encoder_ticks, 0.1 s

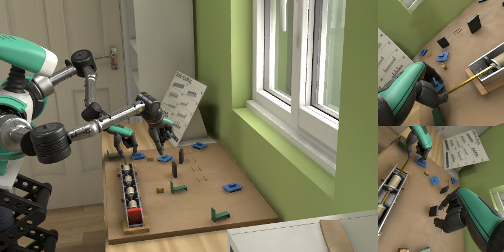R joints 110 59 -83 91 111 -66 -48, 604 -212 138, 16 -4 -99, 27 96 0, 11, tips 14 29 124, 16 66 125, 7 43 74, -10 41 65, -22 39 60. L joints 133 26 -119 126 53 -72 110, 498 14 50, 12 -1 -99, -99 0 -12, 13, tips 14 -27 124, 15 -67 125, 6 -43 74, -10 -41 66, -21 -39 60. Torso joints 119. Base. Camera 435 -1712 686, 17 94 -30, 98 -19 -4
3296,2720,1108,3087,3309,1293,1505,11,14,29,124,16,66,125,7,43,74,-10,41,65,-22,39,60,3558,2347,693,3480,2647,1230,3301,13,14,-27,124,15,-67,125,6,-43,74,-10,-41,66,-21,-39,60,119,0,0,2048

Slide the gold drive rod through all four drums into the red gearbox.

3297,2720,1109,3087,3309,1293,1505,11,14,29,124,15,65,125,6,44,74,-10,41,66,-21,39,60,3555,2307,709,3442,2689,1237,3294,13,15,-27,125,15,-67,125,6,-44,74,-10,-41,66,-21,-39,60,119,0,0,2048
